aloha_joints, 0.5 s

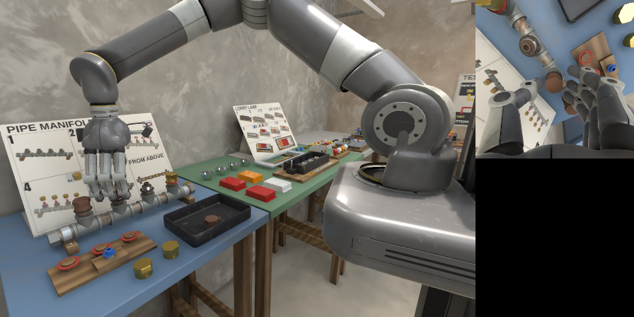R joints 16 46 45 85 -56 74 -113, 663 143 963, 0 0 -100, -63 78 0, 45, tips 0 -35 176, 30 31 178, 0 33 178, -30 31 178. Torso joints 758. Base. Camera 119 510 1199, 45 -85 -27, -88 -47 -1
[0.278, 0.810, 0.783, 1.491, -0.971, 1.289, -1.979, 0.29, 0.000, -0.035, 0.176, 0.030, 0.031, 0.178, 0.000, 0.033, 0.178, -0.030, 0.031, 0.178, 0.758, 0.000, 0.000, 0.000]

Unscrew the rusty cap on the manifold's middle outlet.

[0.172, 0.750, 0.604, 1.487, -0.805, 1.234, -1.013, 0.30, 0.000, -0.035, 0.176, 0.030, 0.033, 0.178, 0.000, 0.034, 0.178, -0.030, 0.033, 0.178, 0.758, 0.000, 0.000, 0.000]
